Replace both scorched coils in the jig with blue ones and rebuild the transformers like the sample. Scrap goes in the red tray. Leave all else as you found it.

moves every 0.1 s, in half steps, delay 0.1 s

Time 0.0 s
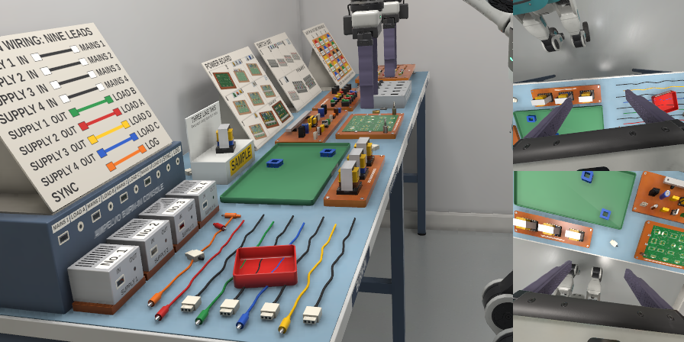C517 R581560643500600500525500597128e634504695 L551559552500600500475500403128e598506495

hold
B505500504
B516500514
B531501527
B544502538
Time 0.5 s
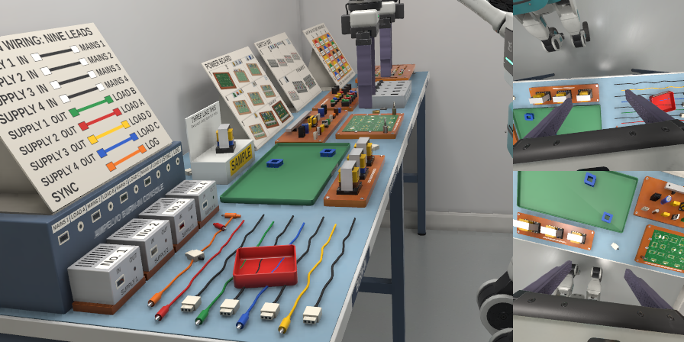C517 R576560641499600500522500597128e630504695 L548559549499600500478500403128e597506494

R494502499 L497504498 B553502545
L499502497 B556502547
B553502545
B545502539
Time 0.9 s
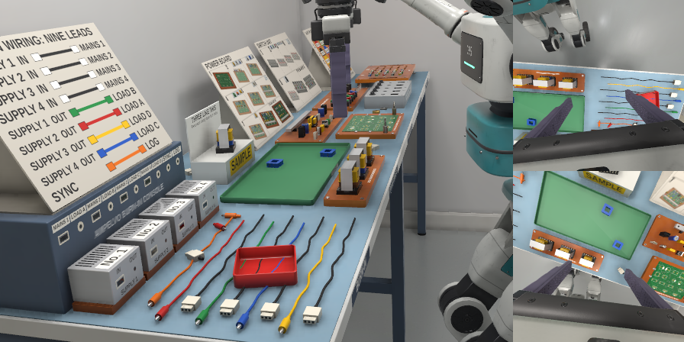C517 R546560631500600500509500600128e595504691 L531560536500600500491500400128e588506488

B534501530
B519500517
R505498503 L502498504
hold
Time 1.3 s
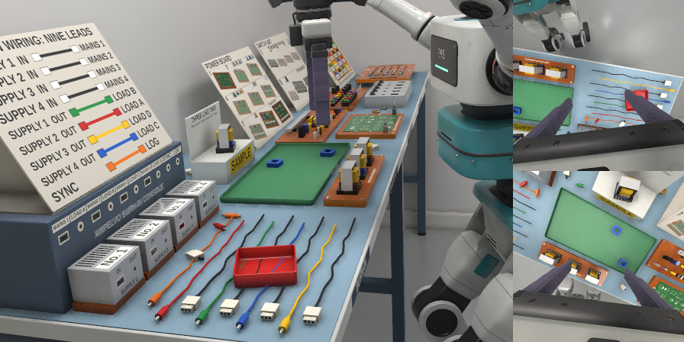C517 R530561623501600500501500600128e570504686 L522560527500600500499500400128e583506484

hold
L498500499
hold
hold
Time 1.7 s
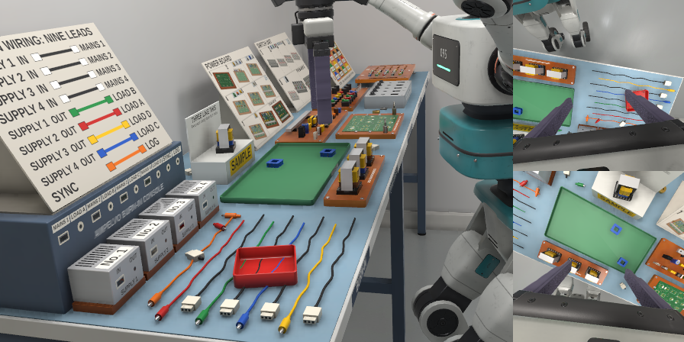C517 R531560624500600500501500600128e571504687 L523559528500600500499500400128e583506484

R500500500
hold
hold
hold
R503506488500502500460 L506510506500494496460
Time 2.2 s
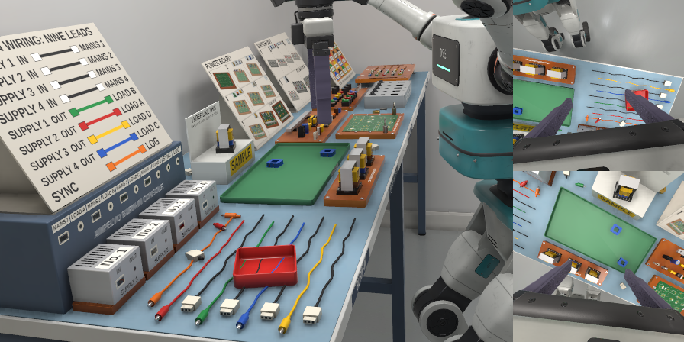C517 R531560624500600500501500600128e570504687 L523559528500600500499500400128e583506484

R505516473500504500460 L509520512500486488460
R509530450500508500460 L512528519501478482460
R513542431500512500500 L515530521502474480500
R516550419500514500467 L515532521503472479460
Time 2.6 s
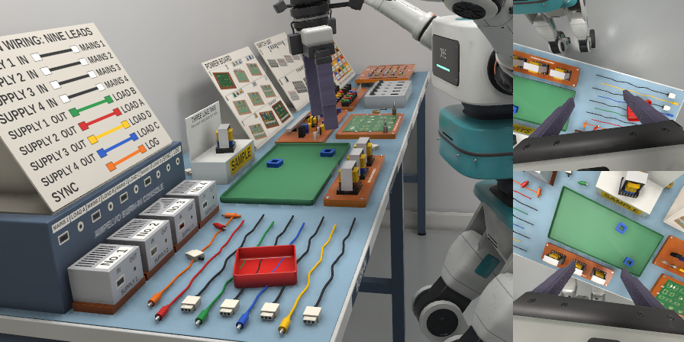C517 R533565616500600500506500600098e568505683 L526564531510600501511500401107e580506486

R517552414500514500500e476500434 L514532523505472480466
R516554412500516500500e479500429 L516532524505472480500
R517554410497516501500e481506428 L516532524508472479500
R516554412497516501500e483512427 L515530525510472480500
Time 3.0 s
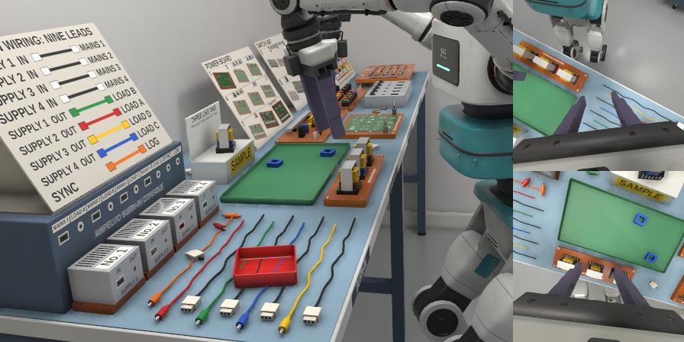C517 R536577596500600501518499598076e563505668 L529571536524597508533500405062e575509488

R517554414497516501500e485516423 L512530526509472482500
R516560419500514500500 L512530526509472482500
R513564424499512502500 L514530527511472481500
R510564441497508501500 L514530527513472482500e496520488
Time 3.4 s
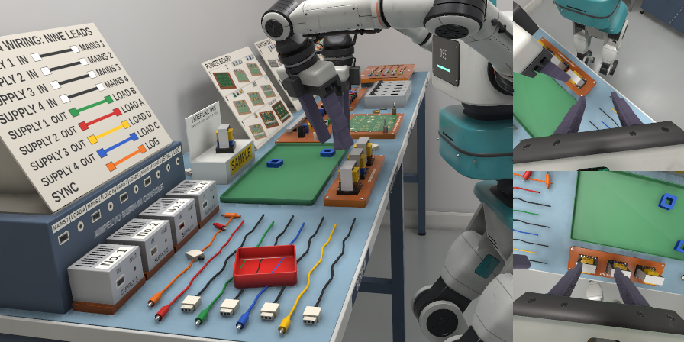C517 R540590578500600501529499596076e559509651 L532578542535591521552500415062e572513488

R507560462497504501500 L511528528515472483500e498520487
R503548483 L510528530515472483500
R500534496 L510528530515472483500e503536476
R498516499 L510526530515472486500e508544467
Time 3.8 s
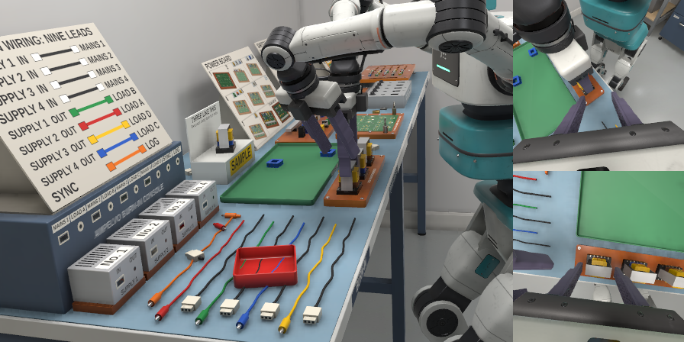C517 R541602571500600500532500595076e557515641 L535584548541583539569500428062e572518485

R500506500 L510526530517472487500
R500500500 L509526531517472487500
L506526532519472488500
L508526530518472490500
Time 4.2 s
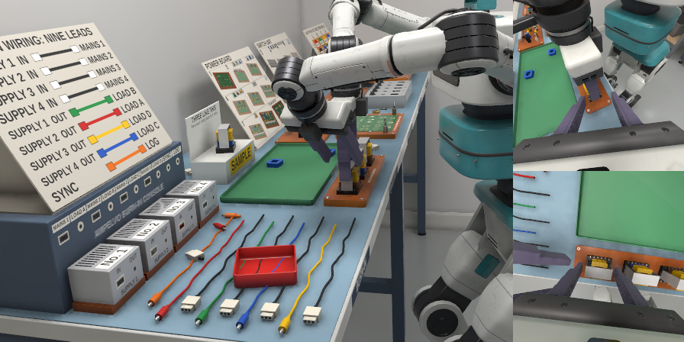C517 R541603571500600500532500595076e557516641 L537590555539573557583500444062e574527479

L508524530520472491500
L507524535520472491500
L508526537519474492500
L511532539512484496500
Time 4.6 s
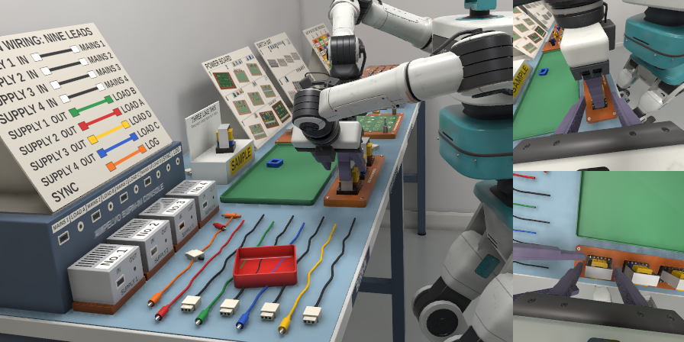C517 R541603571500600500532500595076e557516641 L539596563530561574593500463062e578534473

L513536540e490510505
L511528537e484502511
L508518526e492500505
L504508512
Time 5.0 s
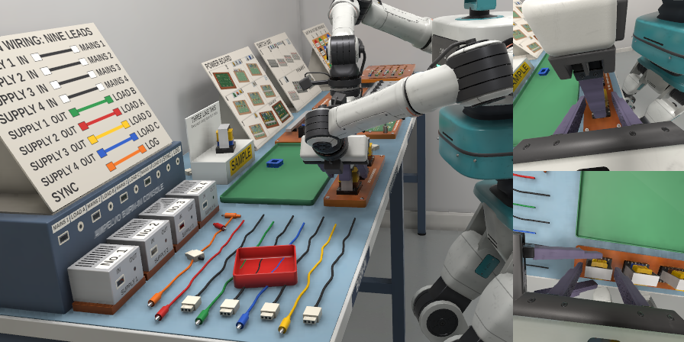C517 R541603571500600500532500595076e557515641 L541602571527557577595500467062e577537473

L502502501500498500500
L500500500
hold
R500500500500500500460 L500500500500500500460
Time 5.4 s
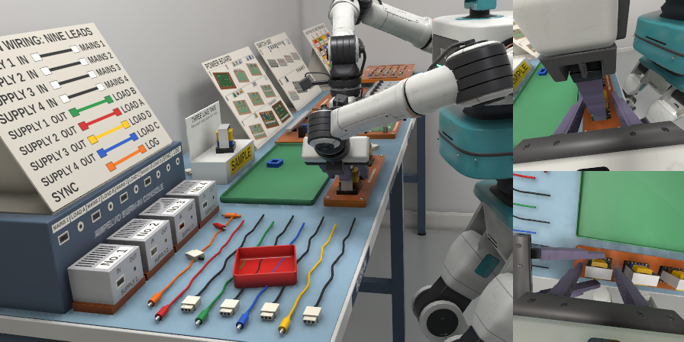C517 R541603571500600500532500595076e557515641 L541603572526557578595500468062e577538473

R500500500500500500460 L500500500500500500460
R500500500500500500460 L500500500500500500460
hold
L500500500500500500460
R500500500500500500460 L500500500500500500490
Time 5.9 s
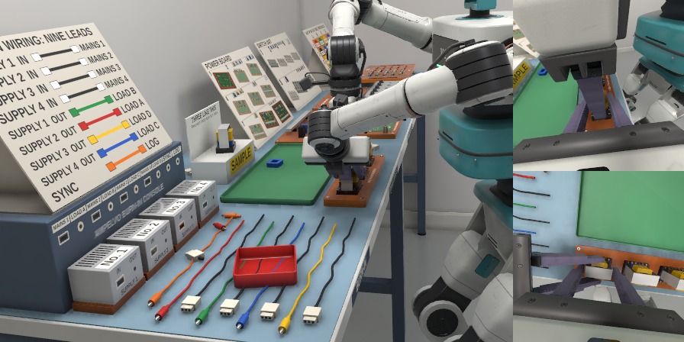C517 R541603571500600500532500595059e557515641 L541603572526557578595500468041e577538473

R500500500500500500490 L500500500500500500490
R500496500500500500490 L500504500500500500490
R500492500500500500490 L500508500
R500486500 L500510500
R500480500 L500512500
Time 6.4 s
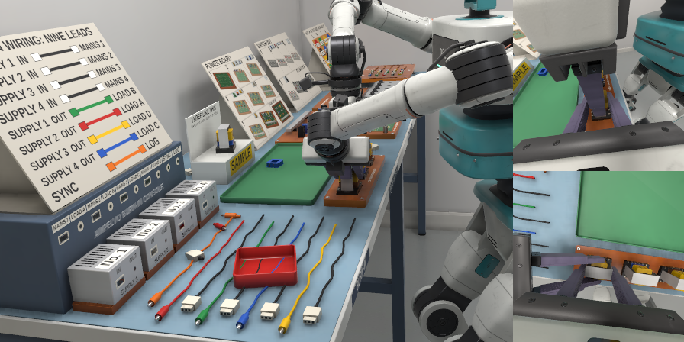C517 R541603571500600500532500595059e557515641 L541603572526557578595500468041e577538473

R500488500
R498490499
hold
hold
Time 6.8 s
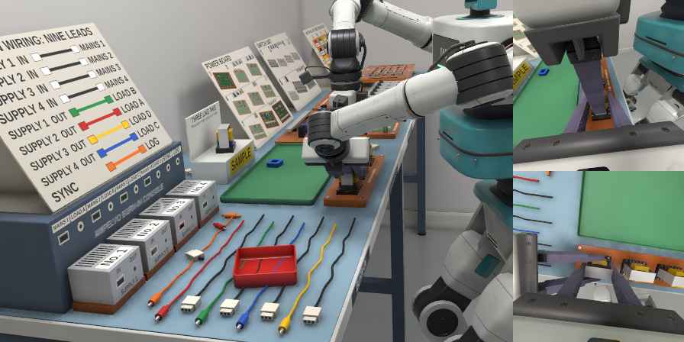C517 R541599571500600500532500595059e557514642 L541603572526557578595500468041e577538473

hold
L501502498
L501492498
L500480500
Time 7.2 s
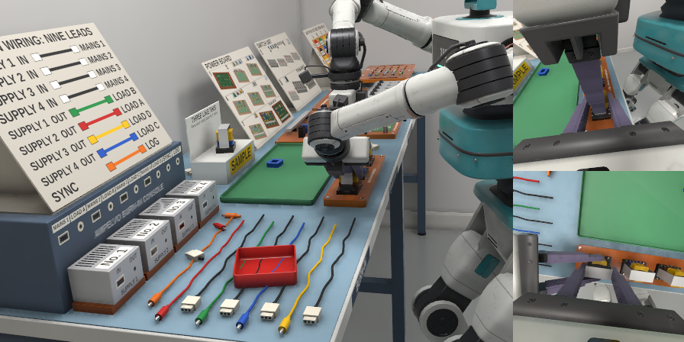C517 R541599571500600500532500595059e557514642 L541603572526557578595500468041e577538473

R500498500500500500517 L499474502
L500484500
L500494500
hold
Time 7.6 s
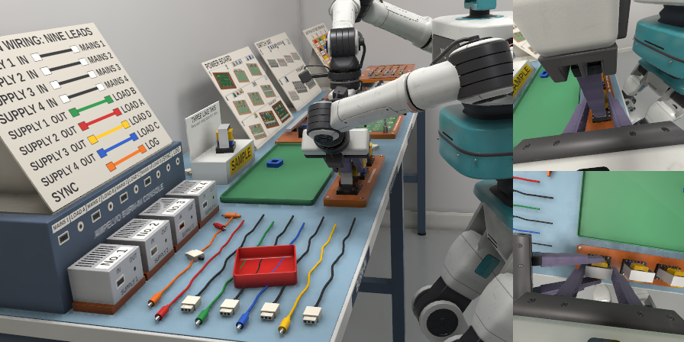C517 R541599571500600500532500595071e557514642 L541599572526558577595500468041e578536473

R500496500 L500498500
R500474500 L500492500
R501448503 L500486500
R504428512 L500484500
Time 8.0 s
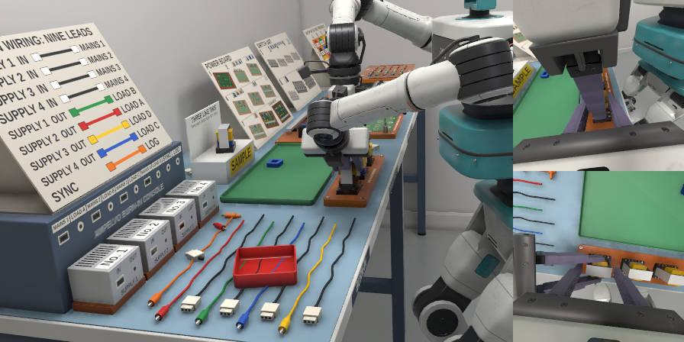C517 R541595570500600500532500595076e558513642 L541598572526558578595500468041e578536473

R508422526500500500480e520460526 L497484501
R510446550500502500500 L483492506
R508480572 L464502513e467496527
R502506590501502498500 L438510521e452500541
